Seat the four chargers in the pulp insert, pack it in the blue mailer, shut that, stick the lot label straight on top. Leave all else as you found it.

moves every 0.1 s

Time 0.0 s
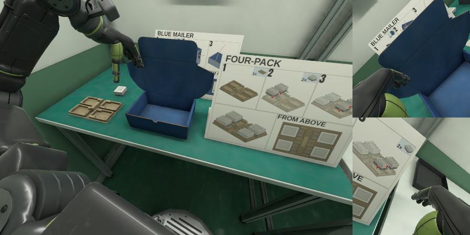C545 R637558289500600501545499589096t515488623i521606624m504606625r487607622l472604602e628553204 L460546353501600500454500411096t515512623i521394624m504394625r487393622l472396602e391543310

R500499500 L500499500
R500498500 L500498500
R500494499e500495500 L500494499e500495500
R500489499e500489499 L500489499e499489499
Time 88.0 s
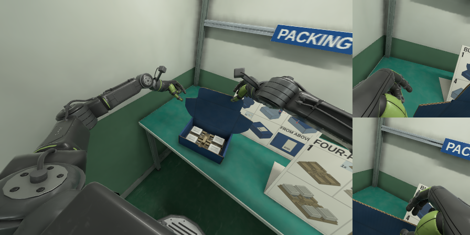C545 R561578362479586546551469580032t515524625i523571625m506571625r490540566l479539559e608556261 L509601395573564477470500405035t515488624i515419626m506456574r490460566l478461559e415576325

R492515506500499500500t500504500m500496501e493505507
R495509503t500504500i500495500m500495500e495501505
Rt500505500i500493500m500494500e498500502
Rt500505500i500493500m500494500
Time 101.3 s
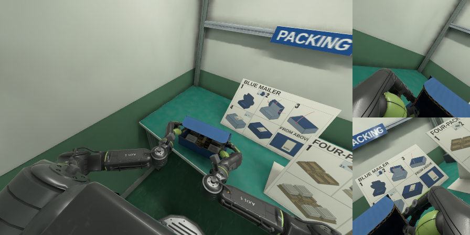C545 R557625332508529595599484497002t513532624i526552626m506547623r490543556l478542551e590610246 L511625360582529549546518413000t513466625i517447626m506455563r490457556l478458551e410606300

R498513498503496497500t500514496i495486494m500499500e497509488 L501516496503504498500e498508486
R498508500501497498500 Lt500482494e500505493
Rt502514496 L504506497
hold
R499502502t503515495i494485493
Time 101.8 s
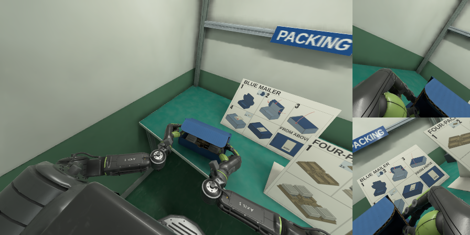C545 R557627331508526596598482497003t513531624i526552626m506547623r490543556l478542551e589613242 L510627360583525550546519413000t513466625i517447626m506455563r490457556l478458551e410609296

Lt500486496i502517494
Rt503515495m499500500 Lt500495499i500506498
L505502496t500501500i500499500e500503496
L503500493498502502500t500503500i500497500e498503493
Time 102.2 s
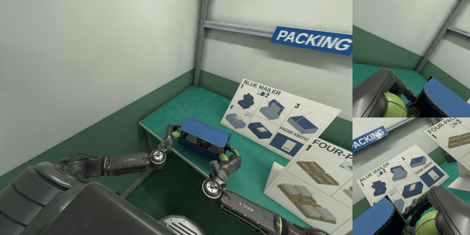C545 R557628331507526596598482497003t514532624i526552626m505547623r490543556l478542551e589613242 L510627359583526549545519413003t513467625i517444627m506455563r490457556l478458551e410609295

Rt504514496m500497498 L499497490497501502500t500504499i500496499e495501492
L492494488498503502500t501515499i499483498m500501505r500502503l501502502e488497489
Rm500498499 L486493487500505502500t501523499i498472496m500503505r500501503l501503503e482493486
Ri494485493 L480494492502506502500t501516500i498473495m500501507r500502506l500502505e476486488
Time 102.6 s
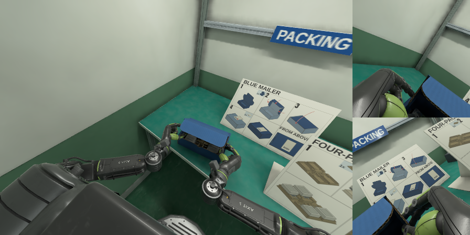C545 R557628331507526596598482498001t516532624i526551625m506546623r490543556l478542551e589613242 L507626354585529545541518411025t514481624i516426625m506457567r490458558l479460553e404608290

L476493500502508503500t501507500i499486498m500500506r500501504l500501504e473479492
L473489510502511503500t501500500i500501501m500499505r500500502e471472496
L474485516501512504500i500506503m500499503r500500502l501500502e473468500
L482481514498507509500i500506502r500500502e480465512
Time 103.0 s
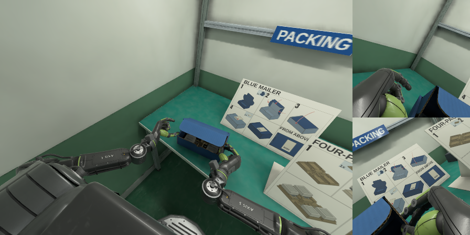C545 R557628331507527596598482498001t518532624i527550625m505545622r490543556l478542551e589613242 L496622358589532533527522406037t515488624i515416624m506457573r490459562l478461557e393597288

Rt501514495m500499499 L492478507494501513500m500500501r500500502l501500502
L498478503492498516500r500500502
L498479503491498517500
Rm500500501 L498479503491499517500l500500501
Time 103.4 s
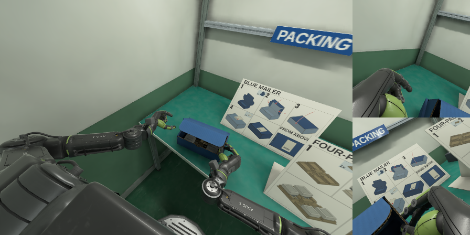C545 R557628331507527596598482498001t518532624i527550625m505545622r490543556l478542551e589613242 L494614360579554529523517404035t515488624i515418625m506457574r490459565l479461559e389581299

L500479501492501517500r500501501
L509480496495506515500
L518481492498511513500
L523482490500514512500
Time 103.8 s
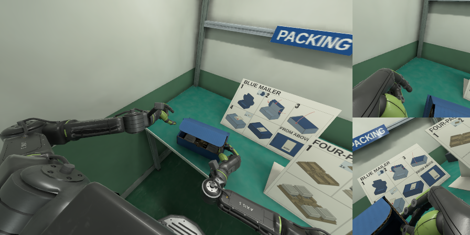C545 R557628331507527596598482498001t519532624i527550625m505545623r490543556l478542551e589613242 L497606359567572518511514402035t515488624i515418625m507457574r490460566l479461560e392576306

L525482489501515511500
Rt499515496m500500499 L526485489502516510500
L527488488504516508500
Rt500514496m500499499 L528495487506516505500
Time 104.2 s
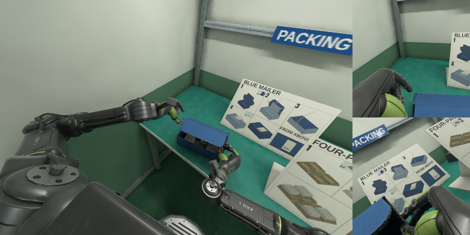C545 R557628331507527596598482498001t519532624i527550625m505545622r490543556l478542551e589613242 L507600354558581506486518403035t515488624i515418625m506457574r490460566l479461560e400578313

L530500485508516503500e517509511
L531503485509516502500e517509510
L531503485509516501500
L529503486508515501500
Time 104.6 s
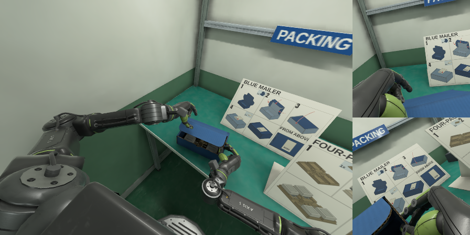C545 R556628331507527596598482498001t519532624i527550625m505545622r490543556l478542551e588613242 L520601348556583503462529412035t515488624i515418625m506457574r490460566l479461560e408582318

L525505487506513501500
Rt498515495i492486493m500501500 L516510491504508500500
L508515495503504500500
Rt500514495i492487494m500499499 L503511498501502500500
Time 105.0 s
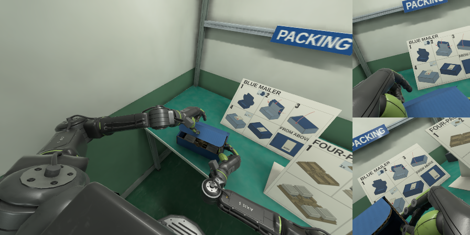C545 R556628331507527596598482498001t519532624i527550625m505545622r490543556l478542551e588613242 L528606344556583501451534420035t515488624i515418625m507457574r490460566l479461560e412586319

hold
Rt499514496m500499500
Ri501491497 L500499498
Rt498510497i502494498
